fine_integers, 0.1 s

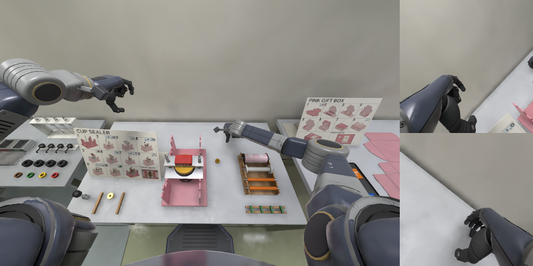R 617 -167 828, 0 0 -100, 100 0 0, 60, tips 15 9 125, 21 84 126, 4 85 126, -12 85 122, -28 87 109. L 501 269 1197, 26 -7 -96, -93 25 -27, 41, tips 15 -9 117, 15 -85 118, 6 -43 74, -10 -40 66, -21 -39 59. Base. Head 0 52. Camera 108 3 1513, 61 0 -79, 0 -100 0
61654,-16725,82835,22182,22240,23,6032,1526,891,12454,2110,8379,12567,390,8466,12558,-1203,8490,12168,-2781,8695,10874,50123,26906,119690,-18022,23490,-3158,4069,1491,-859,11725,1534,-8534,11804,624,-4322,7398,-1018,-3988,6610,-2116,-3940,5935,0,0,0,2,9079

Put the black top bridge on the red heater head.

61601,-16600,82884,22175,22234,16,6088,1529,890,12457,2114,8392,12567,395,8546,12556,-1200,8526,12167,-2780,8699,10872,50065,27090,119675,-18024,23491,-3174,4101,1500,-806,11689,1530,-8550,11805,626,-4337,7368,-1025,-4003,6558,-2130,-3868,5871,899,-2220,5,-27,9062
